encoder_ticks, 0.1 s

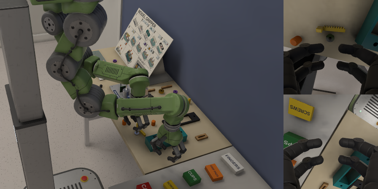R joints 33 -26 43 87 133 130 -21, 343 -365 86, 0 0 -100, -51 86 0, 28, tips 18 -21 131, 18 22 131, -18 22 131, -18 -22 131. L joints -57 0 25 74 138 123 -61, 308 -144 58, 0 -1 -100, 26 -97 1, 23, tips 19 20 130, 18 -19 131, -18 -19 130, -18 19 131. Torso joints 816. Base. Camera -191 -1097 1050, 38 70 -60, 90 -43 8
2424,1747,2532,3044,3558,3532,1812,28,18,-21,131,18,22,131,-18,22,131,-18,-22,131,1405,2046,2333,2893,3614,3444,1356,23,19,20,130,18,-19,131,-18,-19,130,-18,19,131,816,0,0,2048

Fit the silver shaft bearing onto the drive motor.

2424,1746,2533,3044,3558,3532,1812,27,18,-22,130,18,22,130,-18,21,131,-18,-22,131,1405,2046,2333,2894,3614,3444,1356,23,19,20,130,18,-19,131,-18,-20,131,-18,20,131,816,0,0,2048
